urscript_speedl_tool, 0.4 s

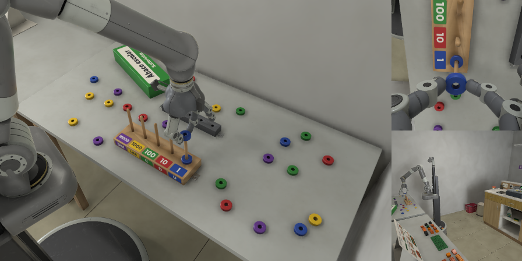R -45 706 652, 0 100 0, 58 0 82, 28, tips 0 -28 175, 30 98 176, 0 23 178, -30 98 176. Base. Camera 880, -1 73 68, 100 2 0

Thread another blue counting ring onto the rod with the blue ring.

speedl(in_tool([0.003, 0.001, 0.029, 0.00, 0.00, 0.00]), a=5)
rq_move(232)
set_thumb([0.000, 0.000, 0.000])
set_index([0.000, 0.000, 0.000])
set_middle([0.000, 0.000, 0.000])
set_ring([0.000, 0.000, 0.000])
set_base([0.000, 0.000, 0.000])
